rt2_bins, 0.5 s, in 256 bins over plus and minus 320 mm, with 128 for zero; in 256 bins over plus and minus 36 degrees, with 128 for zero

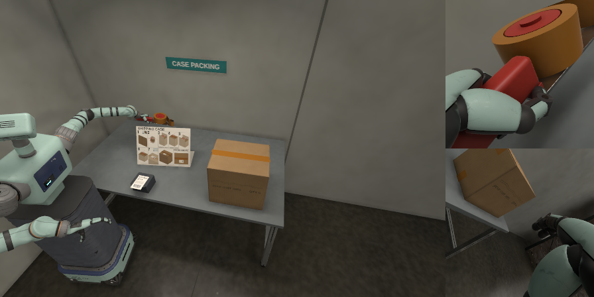R 467 -271 284, 42 0 -91, 78 50 37, 81, tips 13 -31 89, 18 110 89, 3 110 91. L 317 773 168, 23 -4 -97, -36 -93 -5, 0, tips 46 -44 86, 17 -36 73, 5 -29 67. Base. Camera 1046 -706 1157, -5 77 -64, 100 6 0

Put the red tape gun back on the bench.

0 128 128 128 128 128 128 0 128 128 128 128 128 128 128 128 128 128 138 93 131 124 128 255 128 128 128 128 128 128 128 128 128 128 128 128
